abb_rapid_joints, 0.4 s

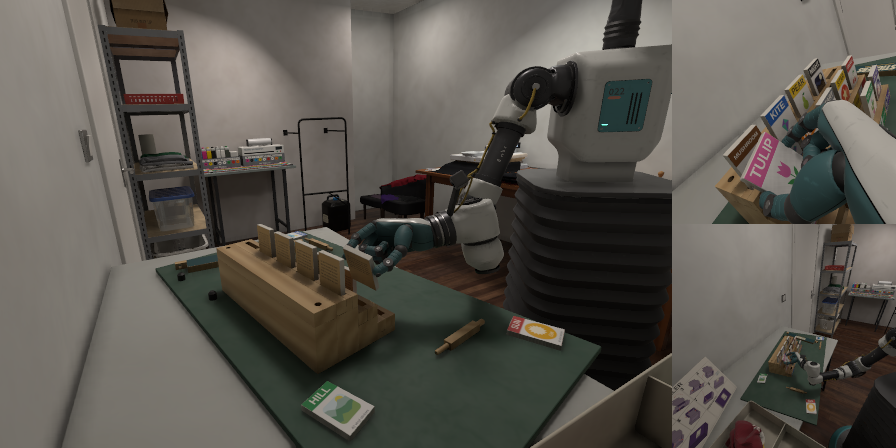R joints 7 21 91 -52 -72 144, 486 -513 153, 78 -47 -42, -45 -88 17, 33, tips 15 14 124, 15 80 125, 6 45 63, -10 43 56, -22 42 51. Torso joints 395. Base. Camera 1031 -403 387, -92 -27 -29, -27 96 -4
MoveAbsJ [7.1,21.0,91.4,-52.3,-71.9,143.9], vmax, fine, tool0;
g_MoveTo 33.2;
Set_thumb [14.8,14.1,124.2];
Set_index [15.0,79.8,125.3];
Set_middle [6.3,44.7,62.9];
Set_ring [-10.0,42.9,55.8];
Set_little [-21.9,41.5,50.7];
Set_torso [395.1];
Set_base [0.0,0.0,0.0];

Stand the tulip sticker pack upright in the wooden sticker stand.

MoveAbsJ [12.2,19.8,81.4,-57.7,-72.1,158.1], vmax, fine, tool0;
g_MoveTo 17.9;
Set_thumb [15.6,28.1,122.5];
Set_index [15.8,66.4,123.6];
Set_middle [6.3,44.8,62.8];
Set_ring [-10.3,42.3,56.1];
Set_little [-21.6,41.5,50.6];
Set_base [-0.1,-0.1,0.0];
